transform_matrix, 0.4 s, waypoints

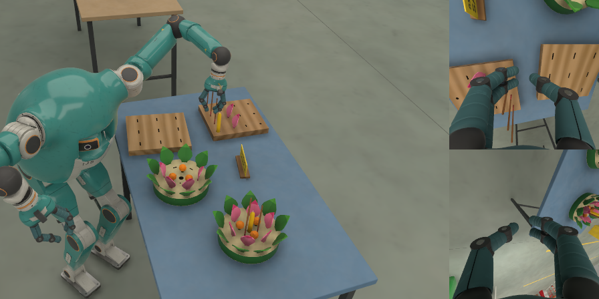R 462 -402 1011, 27 30 -91, 22 90 37, 17, tips 0 -18 146, 12 16 146, -12 17 146. L 362 422 940, -4 -13 -99, -70 -70 12, 17, tips 0 17 145, 12 -17 147, -12 -17 146. Base. Camera 1225 -843 2024, -40 65 -65, 81 58 8
right matrix: -0.936 0.223 0.272 0.462 0.304 0.903 0.304 -0.402 -0.177 0.367 -0.913 1.011; gripper: 0.017; thumb: 0.000 -0.018 0.146; index: 0.012 0.016 0.146; middle: -0.012 0.017 0.146
left matrix: 0.709 -0.704 -0.044 0.362 -0.703 -0.700 -0.126 0.422 0.058 0.120 -0.991 0.940; gripper: 0.017; thumb: 0.000 0.017 0.145; index: 0.012 -0.017 0.147; middle: -0.012 -0.017 0.146
base: 0.000 0.000 0.000

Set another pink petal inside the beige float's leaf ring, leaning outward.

right matrix: -0.936 0.224 0.271 0.462 0.303 0.903 0.303 -0.402 -0.177 0.366 -0.914 1.011; thumb: 0.000 -0.017 0.146
left matrix: 0.770 -0.628 -0.113 0.362 -0.637 -0.746 -0.195 0.571 0.038 0.222 -0.974 0.941; middle: -0.012 -0.016 0.146
